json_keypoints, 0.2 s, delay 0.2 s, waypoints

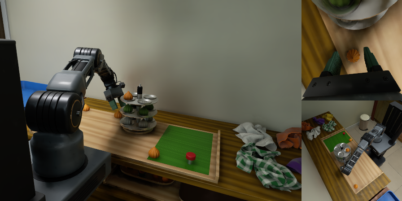R 618 102 83, -13 -49 -86, -97 24 0, 58. Base. Camera -344 -404 466, 91 30 -30, 33 -94 7
{"arm": {"points": [632.7, 160.8, 186.5, 655.3, 92.4, 83.0, 580.0, 111.2, 83.2]}, "base": [0.0, 0.0, 0.000]}

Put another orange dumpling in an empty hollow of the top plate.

{"arm": {"points": [632.1, 160.7, 178.6, 655.4, 92.5, 75.1, 580.0, 111.1, 75.1]}, "base": [0.1, 0.0, -0.001]}
